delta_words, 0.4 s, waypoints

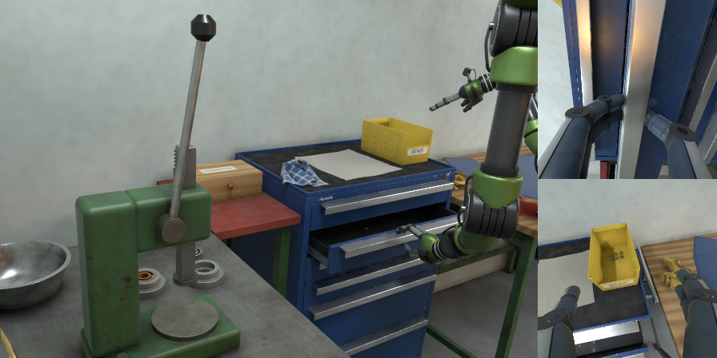R 655 297 1743, -32 64 69, 91 0 42, 126, tips 0 -75 146, 12 74 147, -12 74 147. L 460 659 1438, -53 4 85, 2 100 -3, 7, tips 0 14 144, 12 -11 146, -12 -10 146. Base. Camera 1489, 2 33 95, 100 -6 0

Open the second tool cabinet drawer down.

R near 1 tipaway 0i500500500m500500500 L right 59 up 3 near 96 tipnear 1 close 7t500479490i500516493m500517492 B500500500
